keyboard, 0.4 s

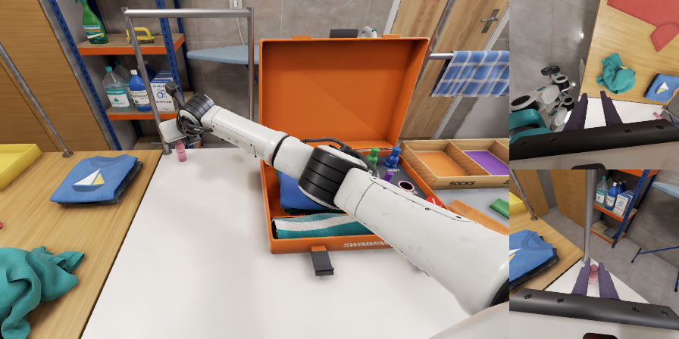R -237 389 612, -46 64 61, 80 0 60, 19. L -440 249 29, 18 96 23, -42 -14 89, 31. Base. Head -24 40. Camera 1271, 0 64 77, 100 0 0

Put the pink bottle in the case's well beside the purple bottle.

R> d1 r8 s1 x5
